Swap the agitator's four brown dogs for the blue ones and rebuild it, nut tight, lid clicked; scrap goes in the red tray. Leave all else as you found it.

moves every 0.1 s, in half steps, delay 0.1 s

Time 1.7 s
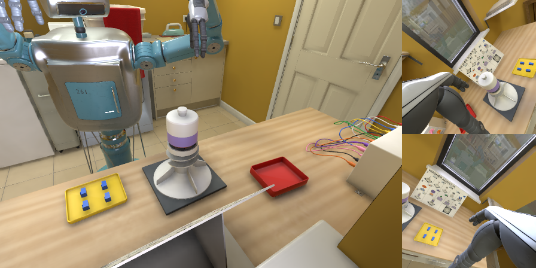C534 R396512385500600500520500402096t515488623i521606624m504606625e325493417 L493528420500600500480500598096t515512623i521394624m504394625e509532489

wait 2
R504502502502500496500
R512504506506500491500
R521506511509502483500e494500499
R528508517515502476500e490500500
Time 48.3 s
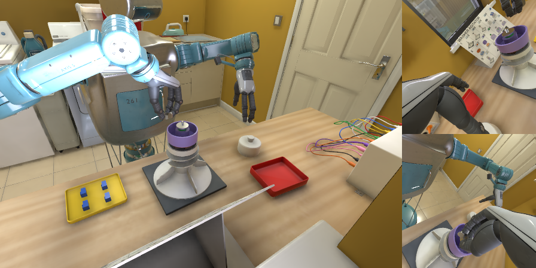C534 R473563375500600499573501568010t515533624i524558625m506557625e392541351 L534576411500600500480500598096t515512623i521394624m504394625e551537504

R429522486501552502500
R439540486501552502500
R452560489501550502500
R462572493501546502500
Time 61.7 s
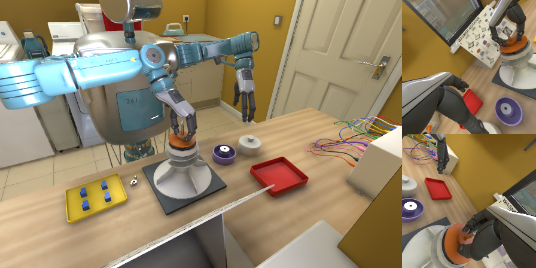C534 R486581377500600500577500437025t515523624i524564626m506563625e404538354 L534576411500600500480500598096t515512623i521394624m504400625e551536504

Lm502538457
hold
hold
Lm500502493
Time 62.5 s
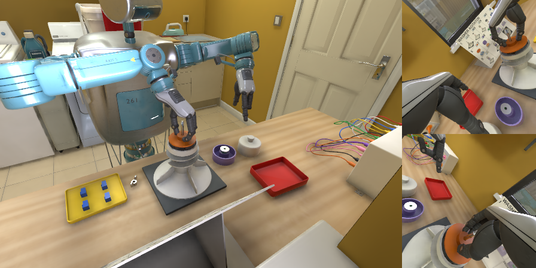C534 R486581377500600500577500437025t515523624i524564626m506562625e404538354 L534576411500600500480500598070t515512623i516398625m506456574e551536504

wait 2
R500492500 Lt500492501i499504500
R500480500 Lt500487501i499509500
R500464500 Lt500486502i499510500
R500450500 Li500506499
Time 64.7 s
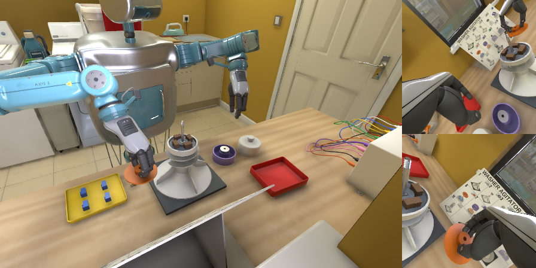C534 R461590346500600500570500429025t514523625i524563625m507562625e372548350 L527576406500600500475500597018t515477624i515431625m506456574e551533497

R485602481499504498500 L422504444500482500500e475460404
R486596485 L422504444500480500500
R494584492e497534502 L422504444500480500500
R498568497e504526502 L423502445500482500500
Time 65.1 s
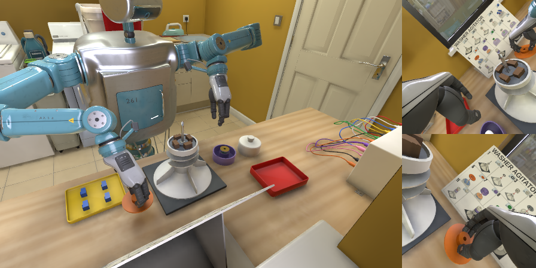C534 R457614342500600500568500427025t514523624i524563626m507562625e368560350 L509577393500600500460500592018t515476624i515431625m506456574e543524470

R500546500t502509498 L431502452498484501500
R501526502t501507499i499496499m500497499 L441502459498486501500
R501512502t500502500i500499500m500499500 L458502471500490500500
Rt499500500i500501500m500501500 L477502483500494500500
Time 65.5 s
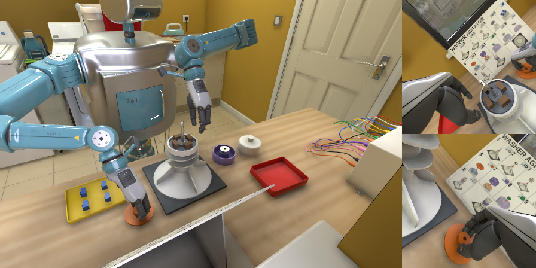C534 R457623341500600499568500427025t515523624i524564626m507562625e368563351 L496577384500600500450500587018t515476624i515430625m506456574e535522458

Rt500499500m500502500 L490500493
Rt500498500i500502500m500502500
Rt500498500i500503500m500503500 L500500500
R500498500t500495500i500508500m500507500
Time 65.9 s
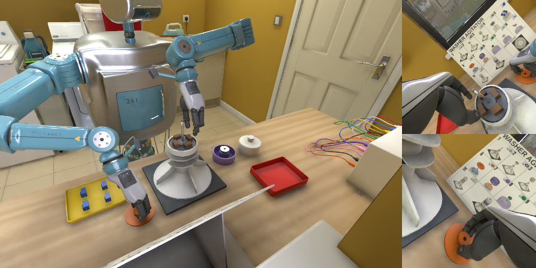C534 R458623342500600499568499427029t515521625i524565626m507564626e368563351 L492577381500600500448500585018t515476624i515430625m506456574e532522454

R500490500t500492500i500512500m500513500
R500480500t500495500
R500464500t501499500
R500454500
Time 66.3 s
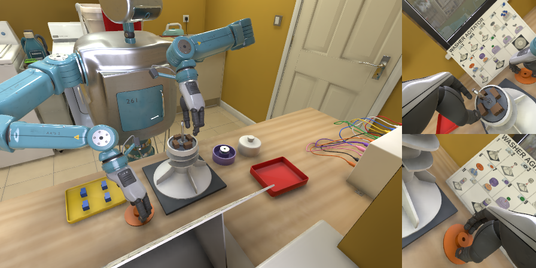C534 R457621342500600499568499427046t514515625i524576626m507575626e368562351 L492577381500600500448500586018t515476624i515430625m506456574e532522454

R500460500
R500474500
R500488500
hold
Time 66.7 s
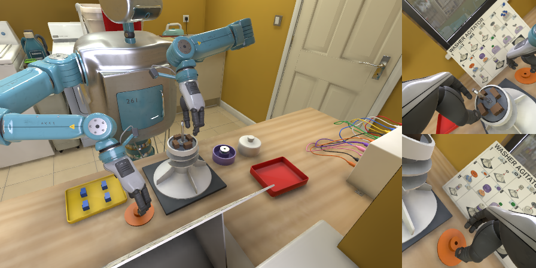C534 R458613342500600499568499427047t515516625i524578626m507578626e368559350 L492577381500600500448500586018t515476624i515430625m506456574e532522454

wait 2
Rt500499500i499501500m500499499
Rt500493501i498508501m499489495
Rt500483501i495518501m498474479
Rt500476499i493524498m499468460
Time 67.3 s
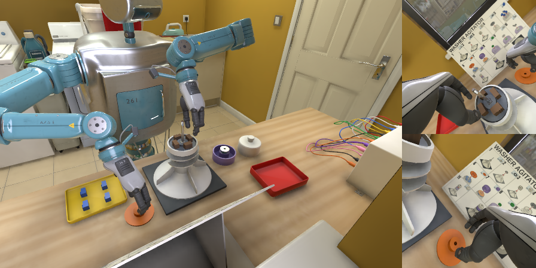C534 R458613342500600499568499427048t515515625i523580626m506575624e368559350 L492577381500600500448500586018t515476624i515430625m506456574e532522454

Rt500479497i494519496m501479461
Rt500487497i496511497m501491473
Rm501499487
Rm500499493
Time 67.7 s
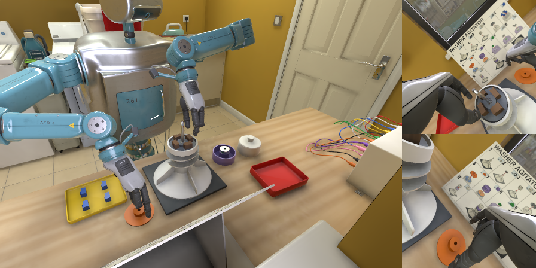C534 R458613342500600499568499427069t515490624i516604624m506544582e368559350 L492577381500600500448500586018t515476624i515430625m506456574e532522454

Ri499500500
hold
Rm500500499
R500500500500498500500t500508501i500497501 L500502500
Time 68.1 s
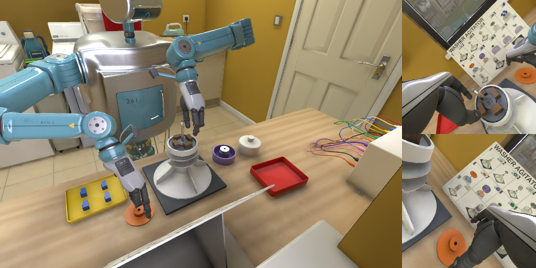C534 R458613342500600499568499427072t515488623i515606624m506543575e368559350 L492577381500600500448500586018t515476624i515430625m506456574e532522454

R497500500500492500500t500514502i500491502 L496506501500498500500
R494500502500480500500t500516501i500489501 L490514500
R486502505500462500500t500514501i500488501e469490506 L490526500500498500500e494504489
R482502509501446502500t500511500i500488500 L493534500e497510490
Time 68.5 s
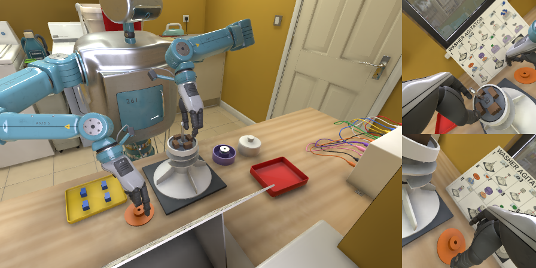C534 R457613342500600499576499435053t515502625i515596625m506544574e366558351 L491580381500600500447500585018t515476624i515430625m506456574e532522453

R479502509501434502500t500512500i500488500 L497530502e500510493
R477502510500426500500t500513500i500488500 L501522502t500496500i500503500
R477502510500422500500t500511500i500488500 L500510500t500495500i500505500
R477504510500422500500t500509500i500488500 Lt500495500
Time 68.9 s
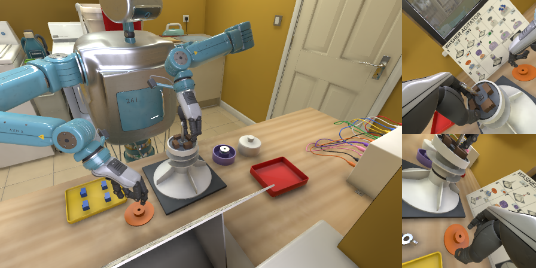C534 R452613344500600499598500479031t515516625i515581625m506544574e357556353 L491585382500600500447500585016t515475624i515432625m506456574e532524451

R477502510502420499500t500499500i500498500 Lt500495500i500505500
R476502511501420502500t500505499i500493499m500500498 Lt500498500i500505500
R477502513500420500500t500502500i500496500m501500500 Li500501500
R478502511500422500500t500504499i500495499m500500499 Lt501493498i501507498m500500498
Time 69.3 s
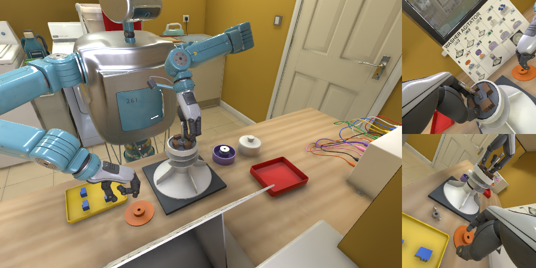C534 R447614346500600499593500536022t515522624i515573625m506544573e357557353 L490585381500600500447500585011t515472625i515435626m506456574e532524451

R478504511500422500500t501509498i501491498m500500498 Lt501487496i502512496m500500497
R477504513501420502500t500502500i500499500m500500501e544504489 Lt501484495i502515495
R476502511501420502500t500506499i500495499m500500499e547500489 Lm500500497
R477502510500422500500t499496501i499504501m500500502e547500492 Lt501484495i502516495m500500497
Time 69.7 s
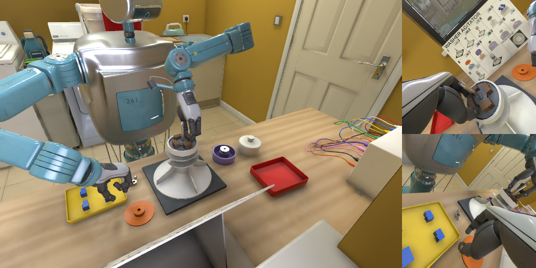C534 R442615349500600500558500582013t516527624i516567624m506543573e364560351 L491586381500600500447500585009t515470624i516437625m506456572e532524451

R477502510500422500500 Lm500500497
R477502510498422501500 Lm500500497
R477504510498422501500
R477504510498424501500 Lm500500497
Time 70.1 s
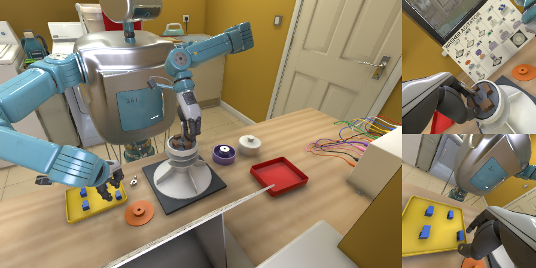C534 R436615351501600500496500600017t515524624i515570625m506543574e376561350 L491585381500600500447500585009t515470624i516437625m506456568e532524451

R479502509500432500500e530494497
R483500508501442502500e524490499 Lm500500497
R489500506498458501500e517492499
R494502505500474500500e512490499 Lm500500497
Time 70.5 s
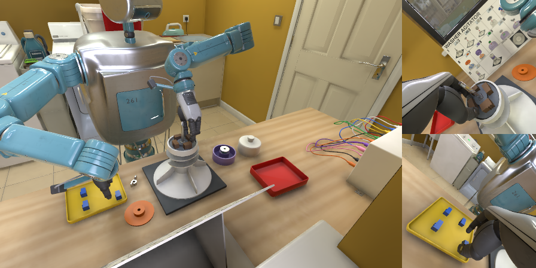C534 R433615352500600500457500590017t515524624i515570625m506543574e380560349 L491585381500600500447500585009t515470624i515436625m506456565e532524451

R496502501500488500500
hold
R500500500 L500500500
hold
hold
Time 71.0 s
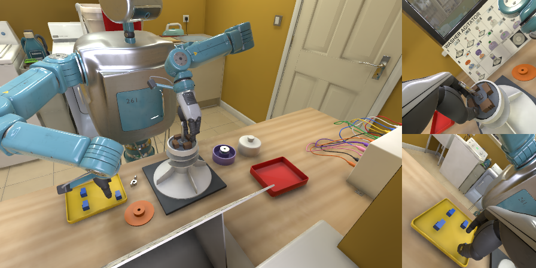C534 R432615353500600500450500586018t515524624i515570625m506543574e381558349 L491585381500600500447500585009t515470624i515436625m506456563e532524451

R493500510
R485500524
R474500542500498500500
R468500554
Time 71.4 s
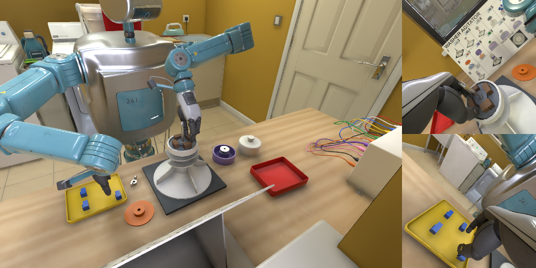C534 R430615356500600500450500586018t515524624i515570625m506543574e379559349 L491585381500600500447500585009t515470624i515436625m506456563e532524451

R472500549
R480500533
R492500516
R498500504
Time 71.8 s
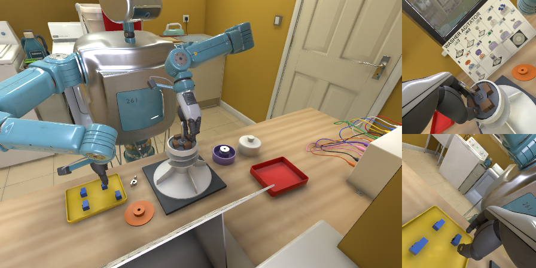C534 R425615365500600500449501586018t515524624i515570625m506543574e372559350 L491586381500600500447500585009t515470624i515436625m506456563e532524451

hold
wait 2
R508500497500498500500
R516500491500496500500
R531500481500496500500e538494497
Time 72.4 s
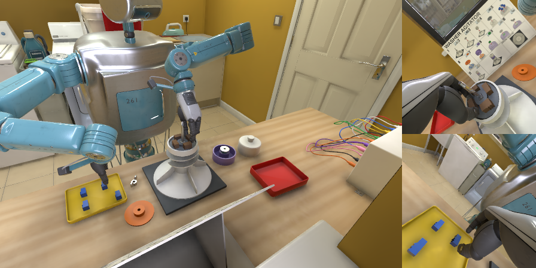C534 R425615365500600500449500586018t515524624i515570625m506543574e372559350 L491585381500600500447500585009t515470624i515436625m506456563e532524451

R545500473500496500500
R550500470500494500500
R548500471500494500500
R536500478500496500500e544494502
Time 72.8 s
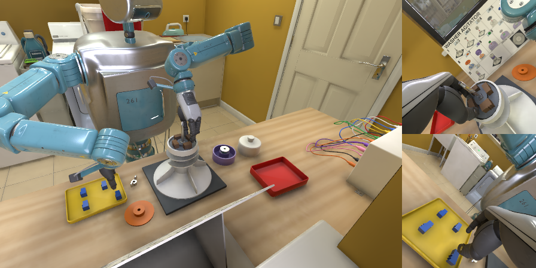C534 R434616360500600501445500584018t515524624i515570625m506543574e382559349 L491586381500600500447500585009t515470624i515436625m506456563e532524451

R522500486e527488502
R510500493499498498500
hold
R500500500
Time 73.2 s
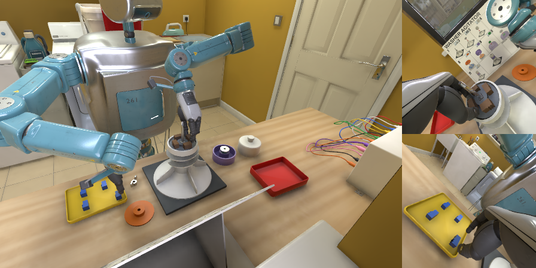C534 R439616357500600501444499583018t515524624i515570625m506543574e389558350 L491585381500600500447500585009t515470624i515436625m506456563e532524451

hold
hold
R498506497498502501500 L500488500
R494514495 L503474500
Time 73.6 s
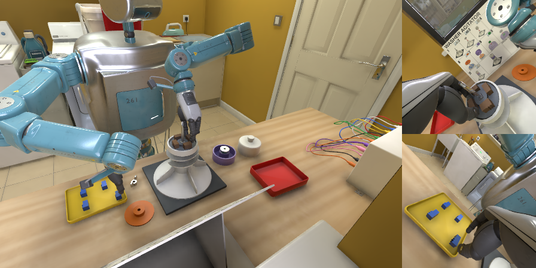C534 R439616357500600500443500582018t515524624i515570625m506543574e389558350 L491585382500600500447500585009t515470624i515436625m506456563e532524451

R492524493500504500500 L507466500
R494532495 L516466498499500498500
R498530497 L537486499497502500500
R499520498t500503500i500499500 L559512498496504498500
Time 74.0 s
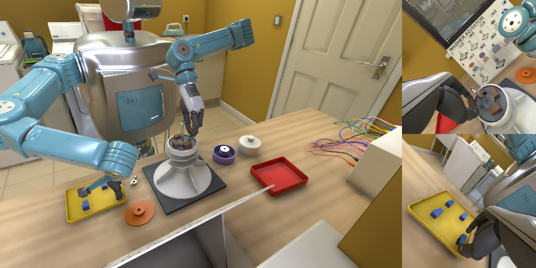C534 R438621355500600500445500584018t515524624i515570625m506543574e388560350 L493579381500600499447501585009t515470624i515436625m506456563e532522453

R500510500t500505500i500496500 L582534498496504498500
Rt500505500 L593542497495504496500e543534547
Rt500504500i500496500 L599546498493504498500e539532551
Rt500504500i500496500 L599544498492506496500e537536552
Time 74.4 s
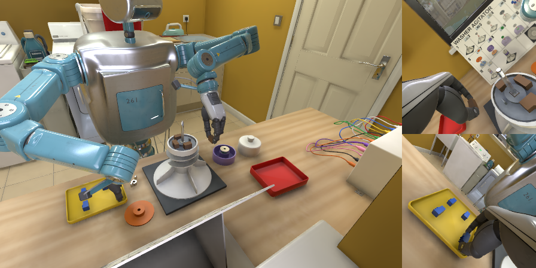C534 R438623355500600500445500584012t515529624i515567625m506543574e388561350 L511586381502600496450505586009t515470624i515436625m506456563e540528462

Rt500499500i500501500 L600544497494506495500
Rt501505499i501495499m500500499 L602544498495504496500
Rt501511497i502489497m500500497 L602548498493504498500
Rt501515496i502485496 L600546497492506496500
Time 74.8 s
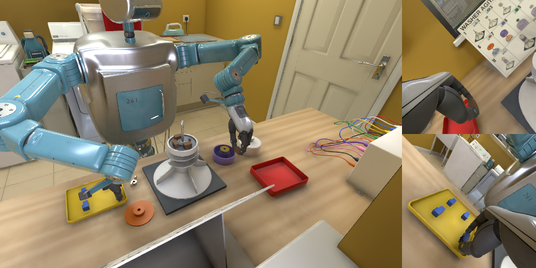C534 R438623355500600500445500584010t515530624i516566625m506544574e388561350 L533595380504600491453509588009t515470624i515436625m506456563e547536472

Rm500500497 L599544498494506495500e512528526
R500498500t501515496i501486496m500500497 L599546498495504496500e509528518
R500490500i502486496m500500497 L592550495493504498500e507532512
R502476499500502500500t502515495m500500497 L580556497495504496500e504532502
